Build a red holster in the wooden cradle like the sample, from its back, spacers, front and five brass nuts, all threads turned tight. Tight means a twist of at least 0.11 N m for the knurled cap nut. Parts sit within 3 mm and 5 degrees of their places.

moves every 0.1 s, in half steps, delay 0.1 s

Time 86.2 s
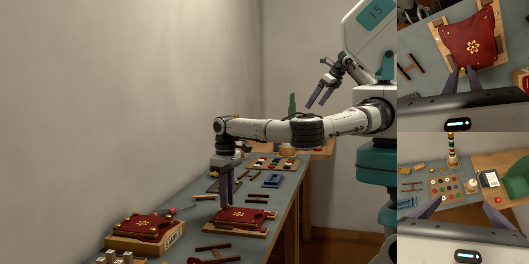C510 R636558750457582538566500575128e717553745 L518620580500600500455500411027e569551525

L500500500500392500500
L500500500500392500500
L500500500501392499500
L500500500501392499500
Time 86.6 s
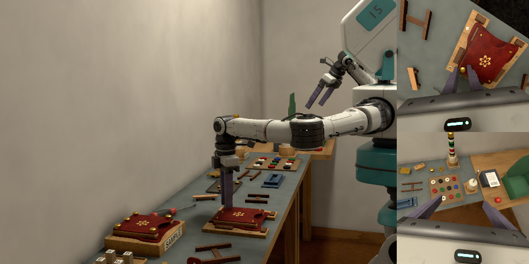C510 R636558750457582538566500575128e717553745 L518620580500600500536500407027e569552525

L500500500500392500500
L500500500500392500500
L500500500500392500500
L500500500500392500500e499496499
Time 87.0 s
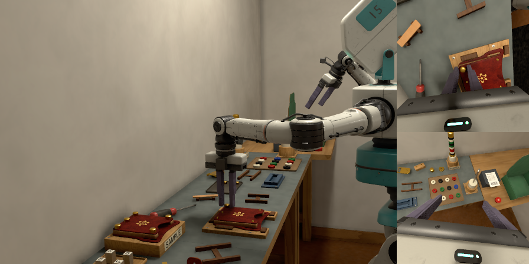C510 R636558750457582538566500575128e717553745 L518620580500600500593500464027e569552525

L500500500500392500500
L500500500500392500500
L500500500500390500500
L500500500500390500500
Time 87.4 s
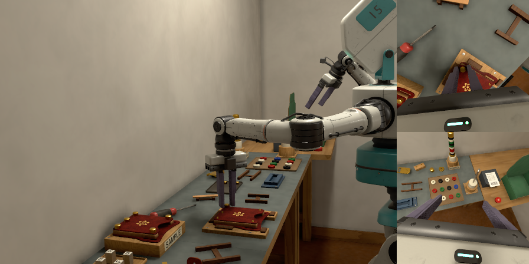C510 R636558750457582538566500575128e717553745 L518620580500600500589500545027e569552525

L500500500500392500500
L500500500500392500500
L500500500500392500500e500494497
L500500500500392500500
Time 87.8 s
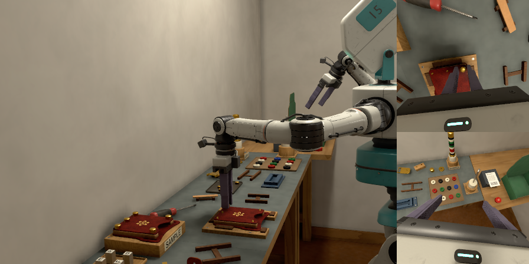C510 R636558750457582538566500575128e717553745 L518620580500600499526500597027e569552525

L500500500500392500500
L500500500500392500500
L500500500500392500500
L500500500500392500500
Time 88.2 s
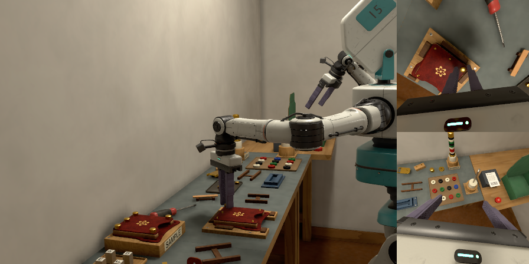C510 R636558750457582538566500575128e717553745 L518620580500600500446500584027e569552525

L500500500500392500500
L500500500500392500500
L500500500500392500500
L500500500500392500500
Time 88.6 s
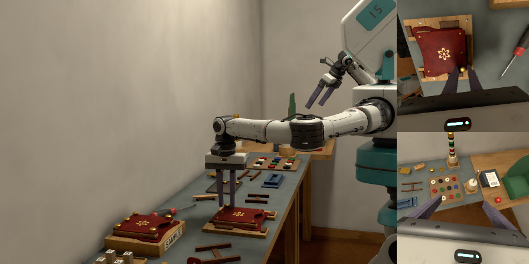C510 R636558750457582538566500575128e717553745 L518620580500600500401500517027e569552525

L500500500500398500500e499494499
L500500500500438500500
L500500500500480500500
hold
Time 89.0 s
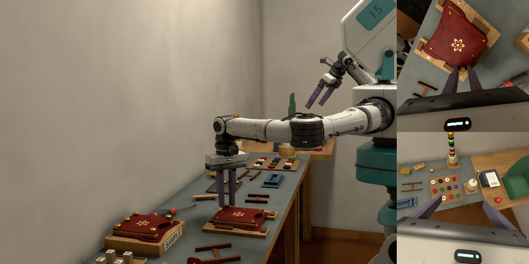C510 R636558750457582538566500575128e717553745 L518620580500600500409499459027e569551525

hold
L500500500500502500480
L500500500500510500500
L500500500500548500500
L500500500500588500500
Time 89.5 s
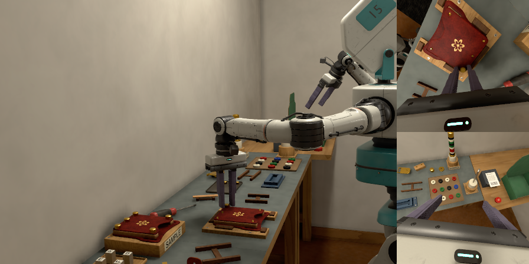C510 R636558750457582538566500575128e717553745 L518620580500600500408500462027e569551525

L500500500500604500500
L500500500500608500500
L500500500500608500500
L500500500500608500500
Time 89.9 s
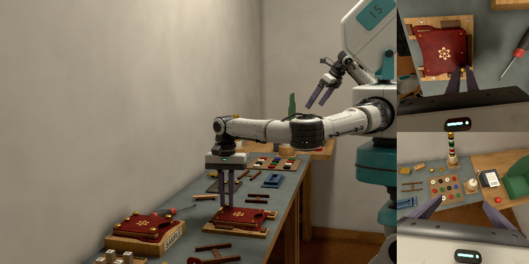C510 R636558750457582538566500575128e717553745 L518620580500600500406500534017e569552525

L500500500500608500500
L500500500500608500500
L500500500500608500500
L501500499500608500500e499494499
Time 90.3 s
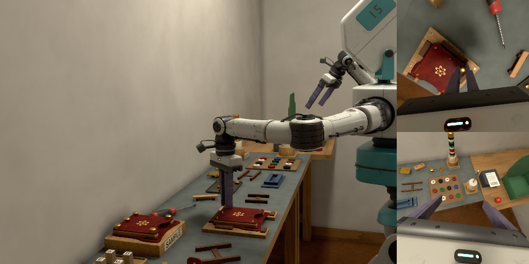C510 R636558750457582538566500575128e717553745 L518620580500600500462500593016e569552525

L501500499500608500500
L500500500500606500500
L500500500500606500500
L500500500500608500500
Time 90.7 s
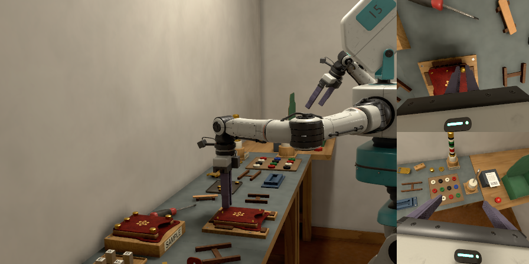C510 R636558750457582538566500575128e717553745 L518620580500600500543500590016e569552525

L501500499500608500500
L501500499501608501500
L500500497500608500500
L499500499500608500500
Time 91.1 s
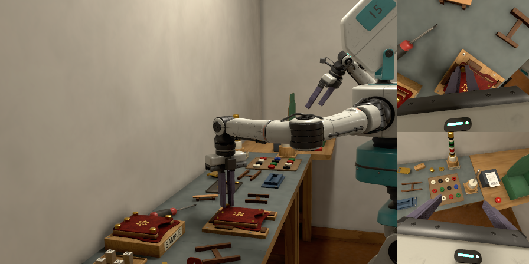C510 R636558750457582538566500575128e717553745 L519620580500600500596500529017e569552525

L499500499499608501500
L500500497499608501500e499494499
L500500497500608500500
L499500499500606500500
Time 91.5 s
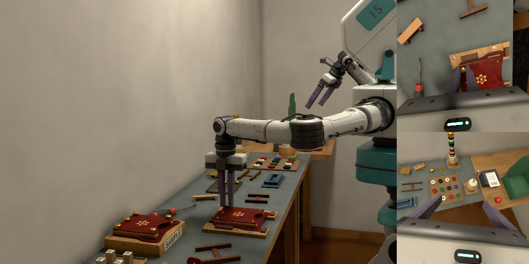C510 R636558750457582538566500575128e717553745 L519620580500600500586500449016e569552525

L500500500499606501500
L501500499500608500500
L500500500500608500500
L500500500500608500500
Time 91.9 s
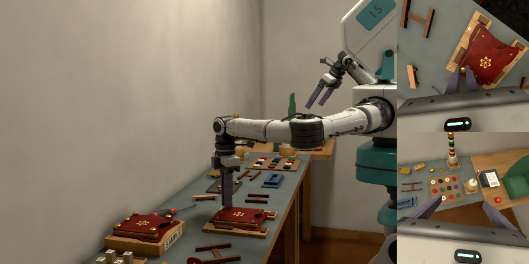C510 R636558750457582538566500575128e717553745 L518620580500600500521500402016e569552525

L500500500500608500500
L500500500500600500500
L500500500500562500500
L500500500500522500500
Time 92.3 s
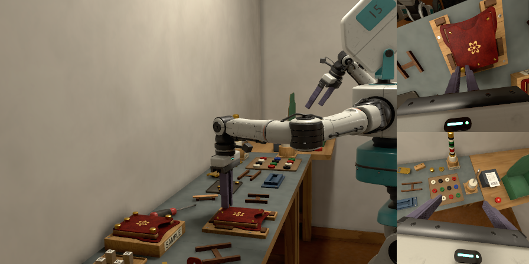C510 R636558750457582538566500575128e717553745 L518620580500600500444500417016e569552525

hold
hold
L500500500500500500511
L500500500500494500500
L500500500500458500500
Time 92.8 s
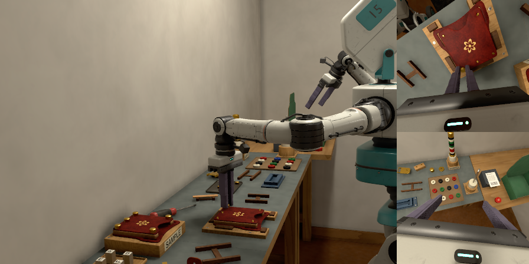C510 R636558750457582538566500575128e717553745 L518620580500600500436500423016e569552525

L500500500500416500500e499494499
L500500500500398500500
L500498500500396500500
L500500500500396500500
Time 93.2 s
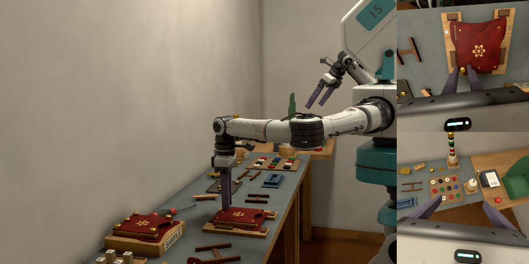C510 R636558750457582538566500575128e717553745 L518620580500600500484500401027e569551525

L500500500500396500500
L500500500500396500500
L500500500500394500500
L500500500500394500500
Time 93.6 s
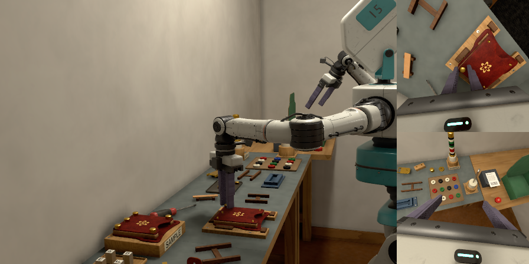C510 R636558750457582538566500575128e717553745 L518620580500600499560500420027e569552525

L500500500500396500500
L500500500501396501500
L500500500501396501500e500494497
L500500500500396500500
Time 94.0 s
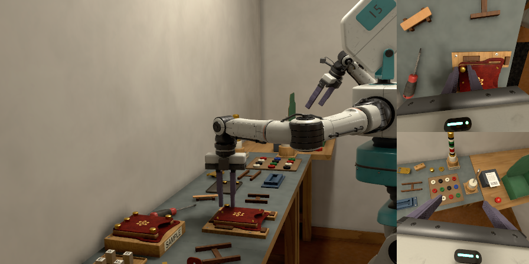C510 R636558750457582538566500575128e717553745 L518620580500600500599500488027e569552525

L500500500500394500500
L500500500500394500500
L500500500500396500500
L500500500500396500500
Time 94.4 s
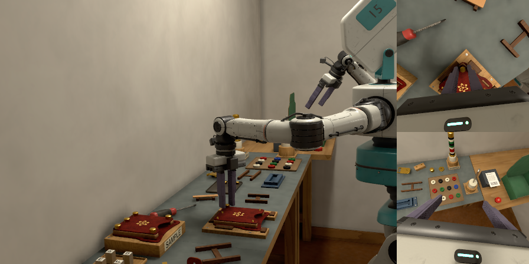C510 R636558750457582538566500575128e717553745 L518620580500600500577500564027e569552525

L500500500500396500500
L500500500500396500500
L500500500500394500500
L500500500500394500500e499494499
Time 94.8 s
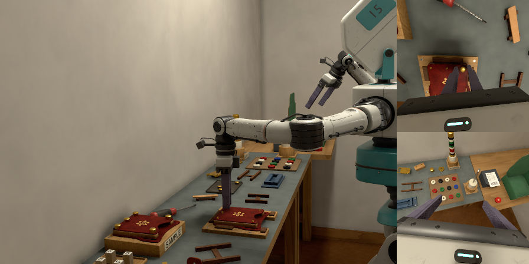C510 R636558750457582538566500575128e717553745 L518620580500600500508500600027e569552525

L500500500500396500500
L500500500500396500500
L500500500500396500500
L500500500500396500500
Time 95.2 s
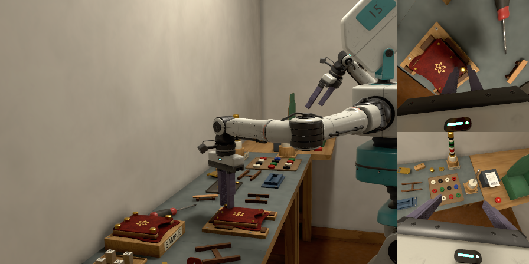C510 R636558750457582538566500575128e717553745 L519620580500600500433500574027e569552525

L500500500500394500500
L500500500500394500500
L500500500500402500500
L500500500500440500500
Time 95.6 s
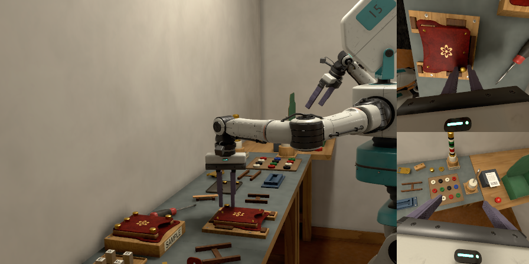C510 R636558750457582538566500575128e717553745 L518620580500600500400500503027e569552525

hold
L500500500500498500500
hold
L500500500500500500480
L500500500500502500500
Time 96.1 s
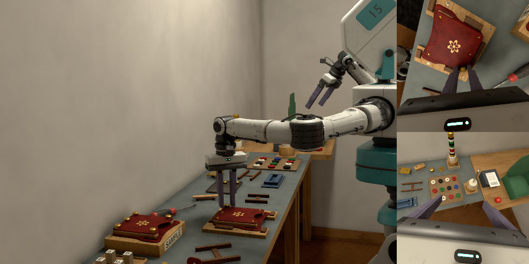C510 R636558750457582538566500575128e717553745 L518620580500600500403500476027e569552525

L500500500500512500500
L500500500500548500500
L500500500500584500500
L500500500500600500500
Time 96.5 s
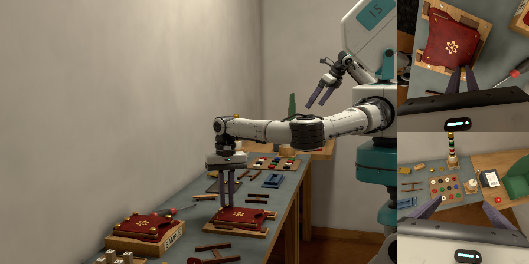C510 R636558750457582538566500575128e717553745 L518620580500600500400500493017e569552525

L500500500500602500500e497494500
L500500500500602500500
L500500500500604500500
L500500500500604500500
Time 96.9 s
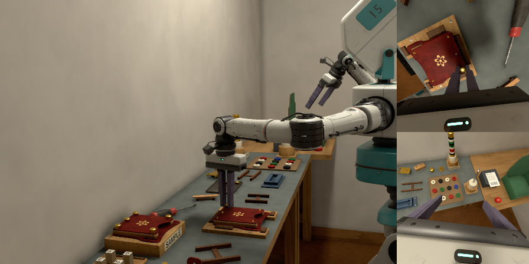C510 R636558750457582538566500575128e717553745 L518620580500600500424500565016e569551525

L500500500500604500500
L500500500500604500500
L500500500500604500500
L501500499500602500500
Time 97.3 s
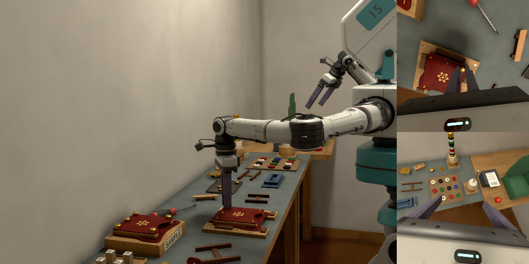C510 R636558750457582538566500575128e717553745 L518620580500600500493500600016e569552525

L501500499500602500500
L500500500500604500500
L500500500500604500500
L499500499501606501500e500494497
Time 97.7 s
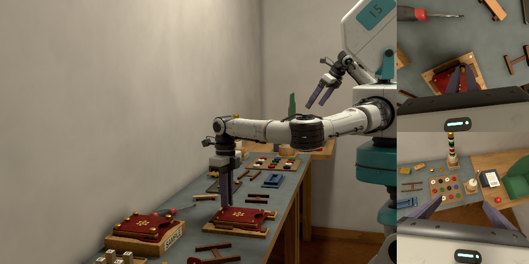C510 R636558750457582538566500575128e717553745 L519620580500600500566500575017e569552525

L500500497501606501500
L499500499499606501500
L500500500499606501500
L500500500500604500500
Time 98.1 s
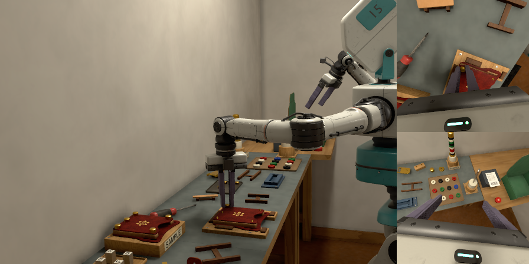C510 R636558750457582538566500575128e717553745 L519620580500600500600500505017e569552525

L500500500500598500500
L500500500500562500500
L501500501500522500500
hold
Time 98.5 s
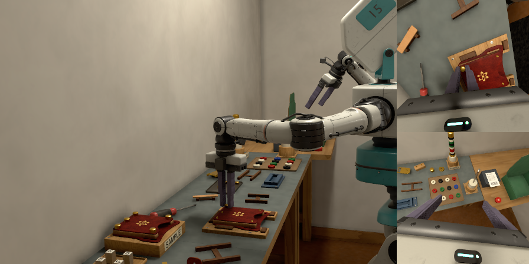C510 R636558750457582538566500575128e717553745 L518620580499600500582500443017e570552525

hold
L501502501500544500500
L501500501500588500500
L501500499499602499500
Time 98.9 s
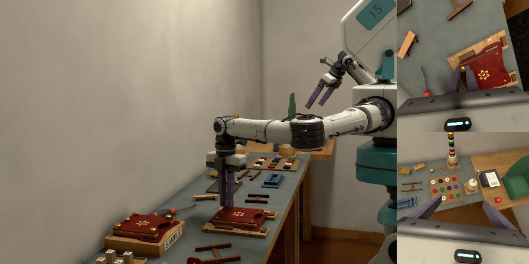C510 R636558750457582538566500575128e717553745 L518620580499600500573501432017e570552525

L500500497499596499500
L501502499500560500500
hold
hold
